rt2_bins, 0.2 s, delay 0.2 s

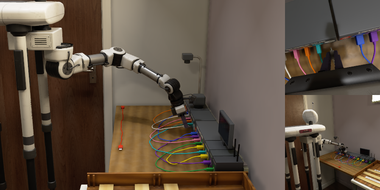R 861 73 52, 36 0 -93, 1 -100 0, 12. Base. Camera 590 -1668 728, 2 96 -28, 100 -2 1

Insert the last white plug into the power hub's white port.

0 128 128 128 128 128 128 255 128 128 128
